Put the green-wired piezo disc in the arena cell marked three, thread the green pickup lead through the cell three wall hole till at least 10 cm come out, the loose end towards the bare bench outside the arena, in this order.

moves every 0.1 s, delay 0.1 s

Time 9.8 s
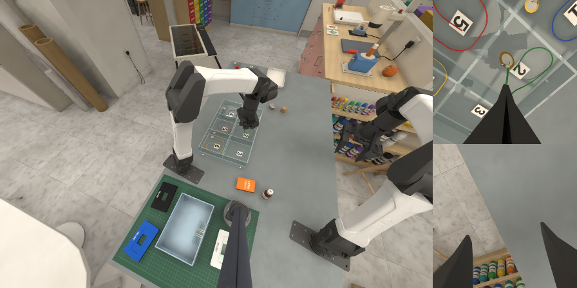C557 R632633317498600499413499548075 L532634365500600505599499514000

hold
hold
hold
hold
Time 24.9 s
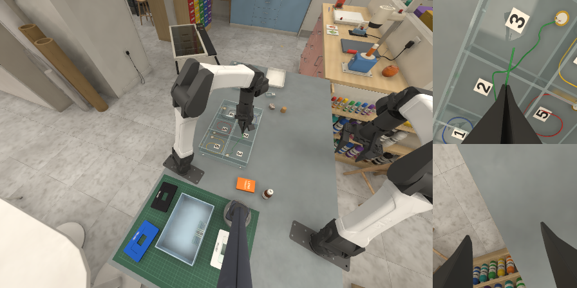C557 R632633317498600499413499548075 L531638350504600493400504492001

L496497478498452498500
L497500481497452498500
L497504484497455498500
L497515487498470499500
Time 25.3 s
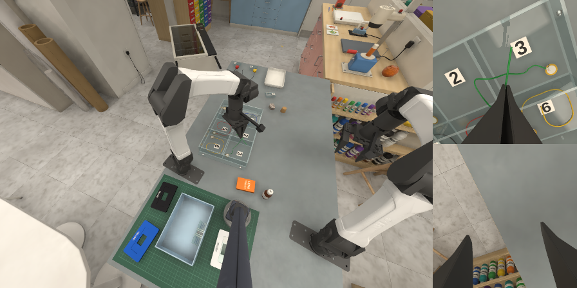C557 R632633317498600499413499548075 L529638343509599494426503433001

L498525490499485499500
L499533494499496500500
L501534496498499501500
L503530497
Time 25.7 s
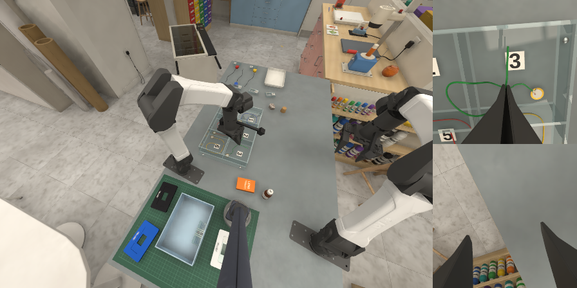C557 R632633317498600499413499548075 L528648340510599495441502419001

L504522496
L502513496
hold
hold
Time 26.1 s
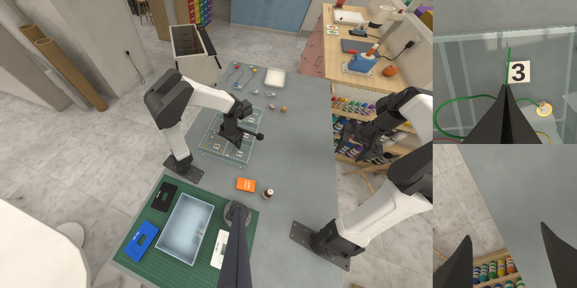C557 R633633317498600499413499548075 L529654339510599494441501419001

hold
L505504501501500501500
L510504503503501502500
L511504504504501502500
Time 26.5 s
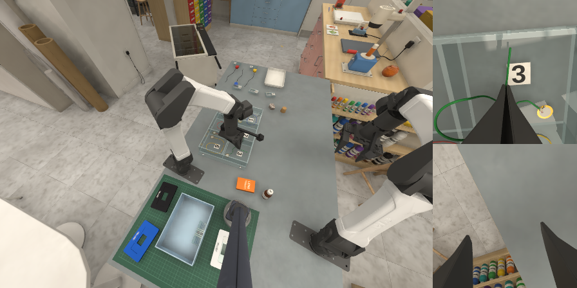C557 R632633317498600499413499548075 L530656339508600495440501420001

L511503503504501501500
hold
hold
L505500503
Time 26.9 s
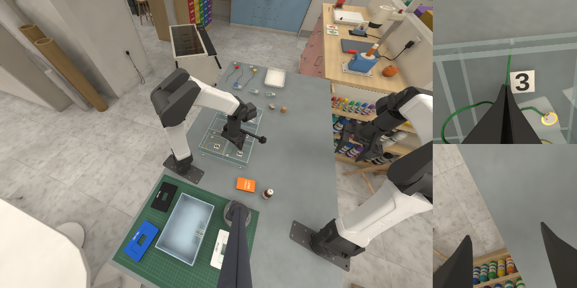C557 R632633317498600499413499548075 L531656339506600497439502420001

hold
hold
L503502501501500500500
L502503500500500501500
L502504500
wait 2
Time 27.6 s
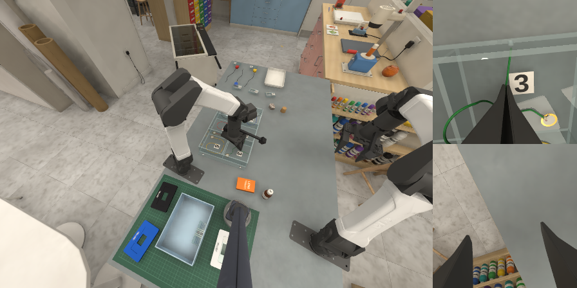C557 R632633317498600499413499548075 L531657339505600497439501421001

hold
L504500501
L505499501501501499500
L507498501501501498500
L509498502502501497500
L510498501502502497500
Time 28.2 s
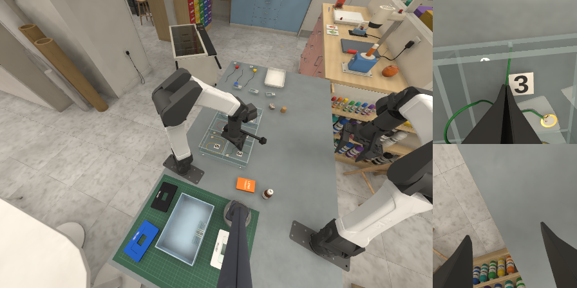C557 R632633317498600499413499548075 L532657339506600497439501421001

L510498500502502497500
L508499500
L507499501
hold
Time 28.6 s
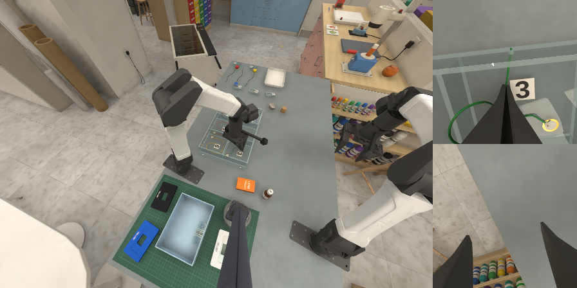C557 R632633317498600499413499548075 L533657338508600498438503422001

hold
L507499497501501497500
L508498492500502495500
L510499490500502493500
L509498491500502493500
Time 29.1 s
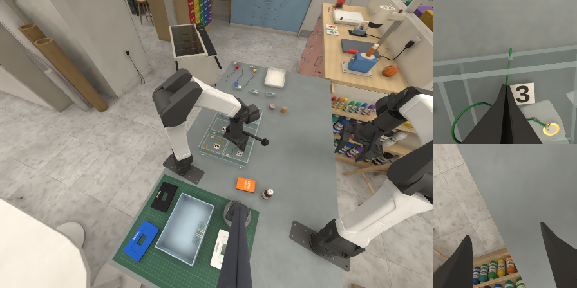C557 R632633317498600499413499548075 L535657337511599498436505423001

L510497492500502493500
L511497492500502493500
hold
L504497496
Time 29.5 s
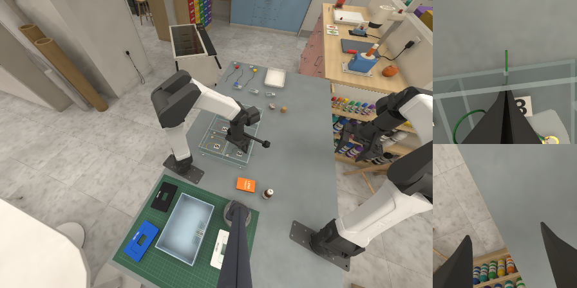C557 R632633317498600499413499548075 L538657334518598498435510425001

hold
hold
hold
hold
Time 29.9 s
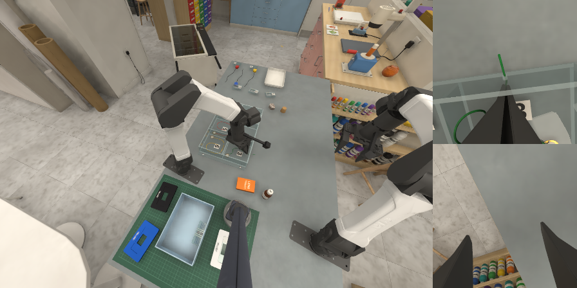C557 R632633317498600499413499548075 L538657334518598498435510425001

hold
L504494498
L506491498500500499500
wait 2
L504495500
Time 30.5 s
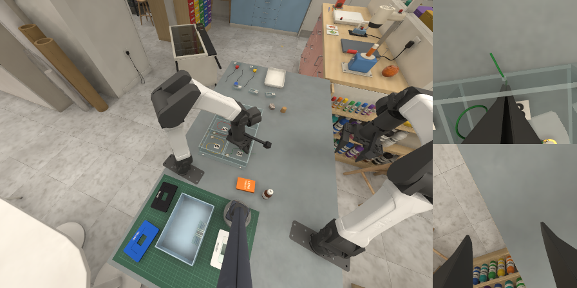C557 R632633317498600499413499548075 L539656334518598498434510425001

L504495500
hold
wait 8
L503496500500499499508
hold
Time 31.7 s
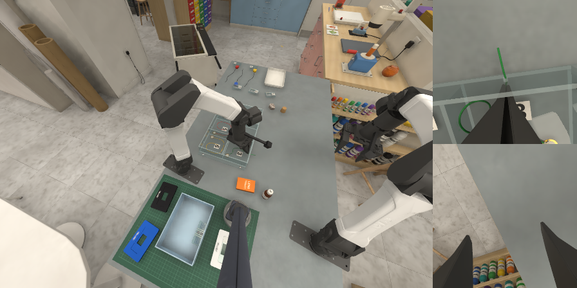C557 R632633317498600499413499548075 L539656334518598498435510425008

hold
hold
hold
hold
L499483500501502504500
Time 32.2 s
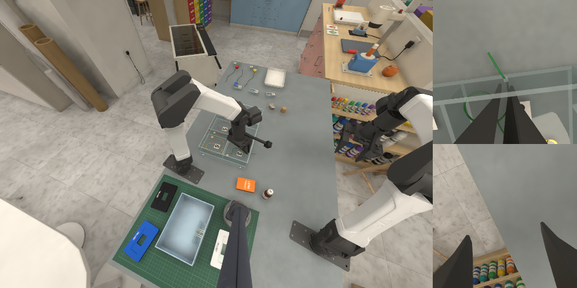C557 R632633317498600499413499548075 L539656334518598498435510425009

L496470500501506509500
L499465502501511510500
L501471502501517509500
L502484498500530507500
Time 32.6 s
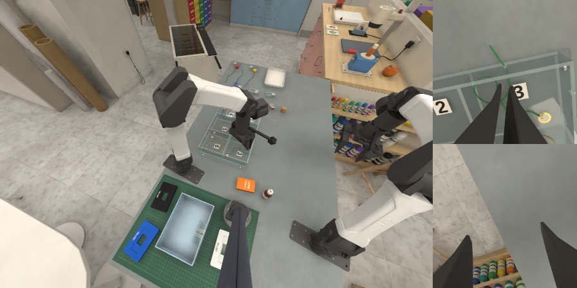C557 R632633317498600499413499548075 L539644335507600497425504434009

L504493495499541504500
L506498497500547503500
L507499499501548502500
L507500499501549502500
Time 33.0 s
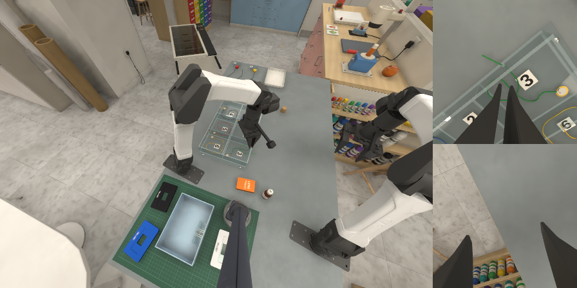C557 R632633317498600499413499548075 L541642334501600496401500488009

L507501498500549503500
L507502498500549503500
L507502499500549503500
L507502499500549503500
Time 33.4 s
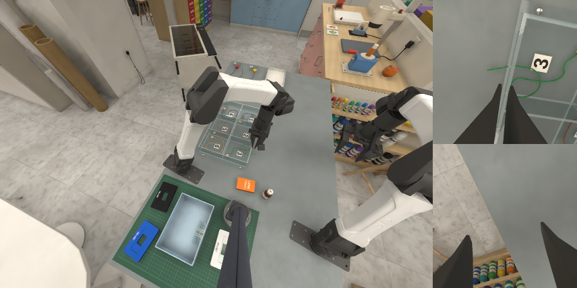C557 R632633317498600499413499548075 L544642333497600497414499551009

L508502499500549503500
L507502498501548503500
L506502498501548503500
L507503499501549502500
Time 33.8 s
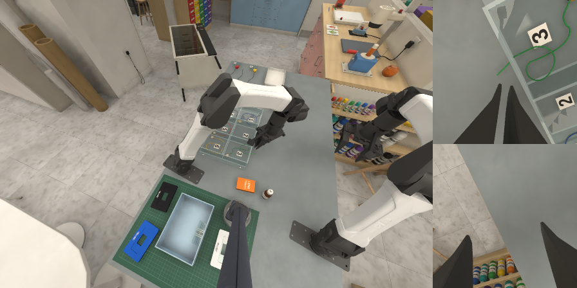C557 R632633317498600499413499548075 L547642332494600501464497593009

L508506500501546501500
L505517500501532502500
L501529499500516503500
L496532499500506504500
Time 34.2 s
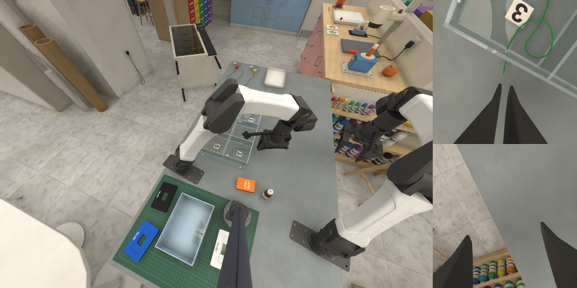C557 R632633317498600499413499548075 L549646332494600504507497600009

L496526500
L498517500
hold
hold
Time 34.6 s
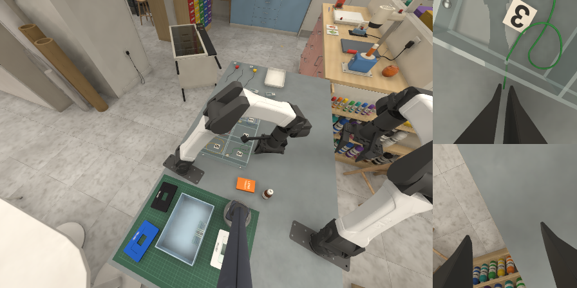C557 R632633317498600499413499548075 L548652332493600503508497600009

hold
L499506502499500499507
L499508503498499498500
L498514501
L498517501499500500500
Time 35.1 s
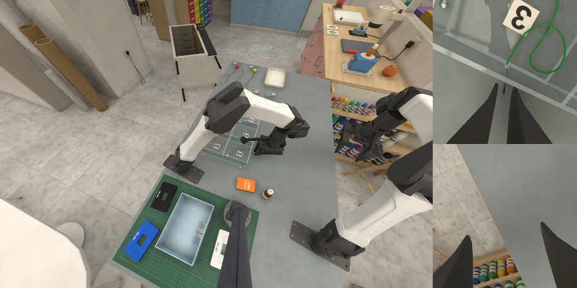C557 R633633317498600499413499548075 L547655332493600502507499600016

L499513501
L500508502
hold
hold
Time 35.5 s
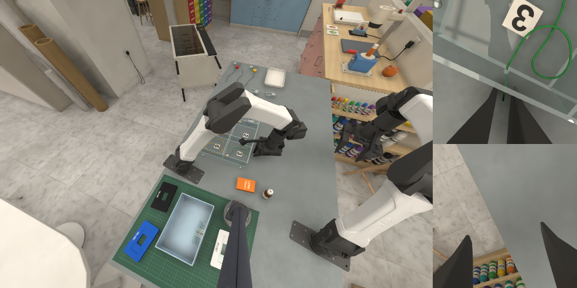C557 R632633317498600499413499548075 L548657333494600502507498600016

L498506500499500502497
L498506500499500501496
L499505500499500501497
hold
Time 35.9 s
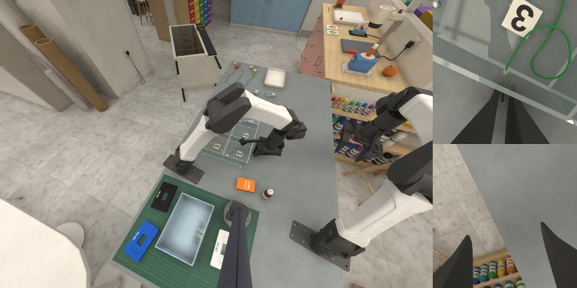C557 R632633317498600499413499548075 L547657332494600502507498600010

L499505501499500501497
hold
L499504500499500501497
hold
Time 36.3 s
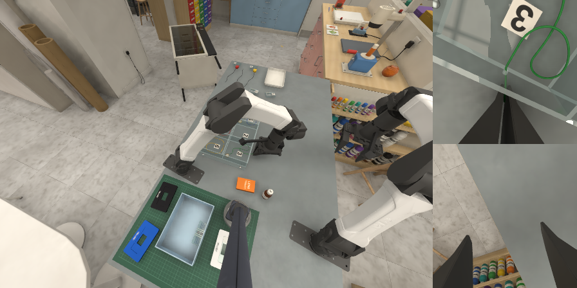C557 R633633317498600499413499548075 L547657333494600502507498600000

hold
hold
L508503494499506499500
L516501488500512497500
L522500485499514497500
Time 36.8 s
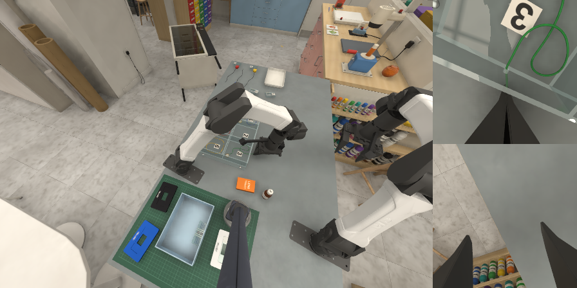C557 R632633317498600499413499548075 L549657331495600502514498599000

L524500483499515498500
L528502483499513498500
L530503483498511498500
L531503484498506498500
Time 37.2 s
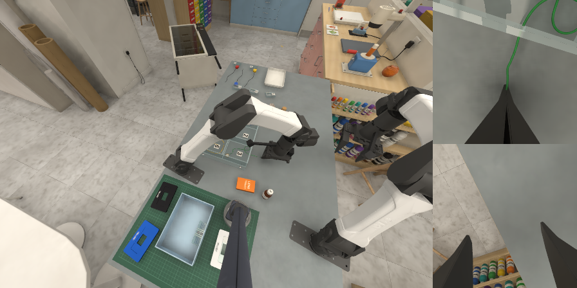C557 R632633317498600499413499548075 L560657325500600502530498595000

L529504485498502498500
L523506486
L516509488499500500500
L507508492
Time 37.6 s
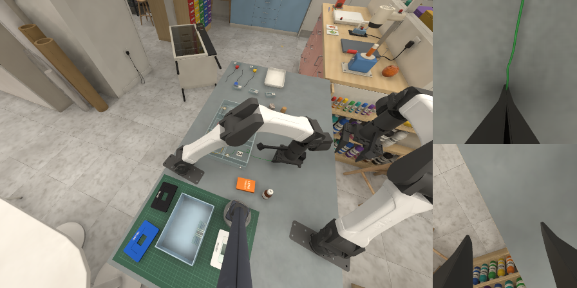C557 R632633317498600499413499548075 L570658321504600501531497595000

L502506495
hold
hold
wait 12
L500506495499500501526
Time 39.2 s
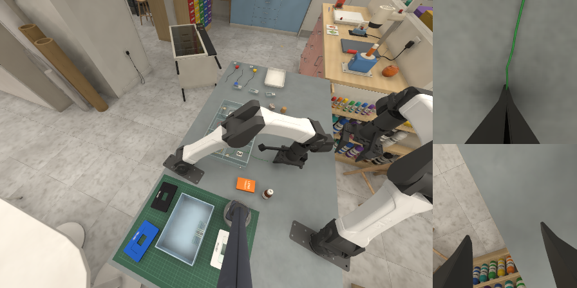C557 R632633317498600499413499548075 L570658321504600502531497595000

hold
L500506495498500502500
L498507490
hold
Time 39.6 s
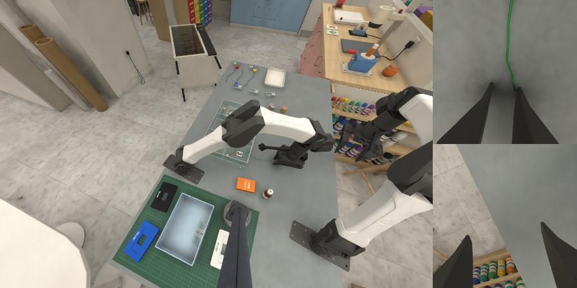C557 R632633317498600499413499548075 L571657322504600503531496595026

hold
L501488502498500500500
L503470511500500498500
L501462513
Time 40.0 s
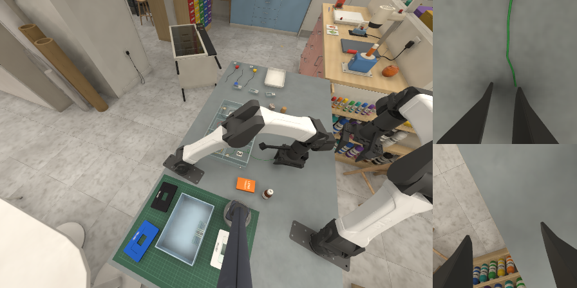C557 R632633317498600499413499548075 L571653324505600504531495595026

L493461515
L481461522499500500500
L472460528499500500500
L471457532500500496500
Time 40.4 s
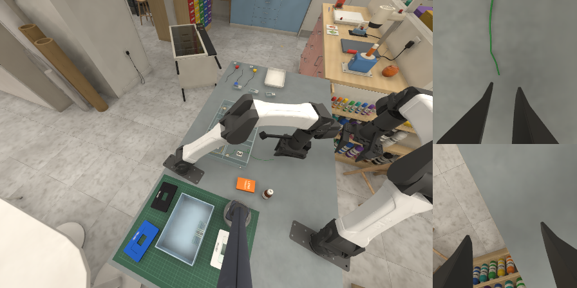C557 R633633317498600499413499548075 L566641332503600503531496595026

L475459530501500493500
L483472519500500494500
hold
hold
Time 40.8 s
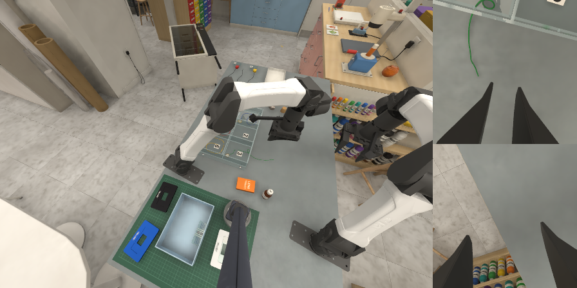C557 R632633317498600499413499548075 L559631340509599504530493595026

hold
hold
hold
hold
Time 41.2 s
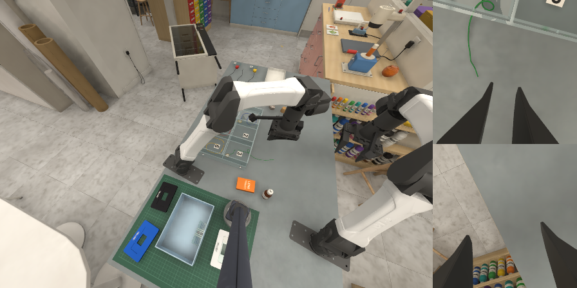C557 R632633317498600499413499548075 L559631340509599505530493595026

hold
hold
hold
hold
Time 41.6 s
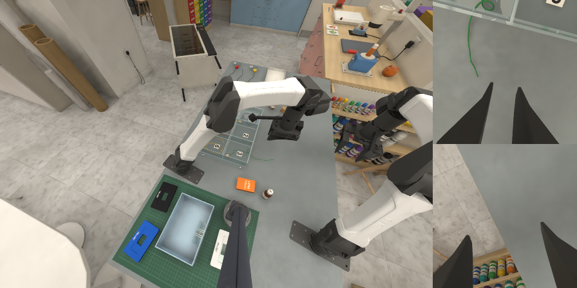C557 R632633317498600499413499548075 L559631340509599505530493595026

done
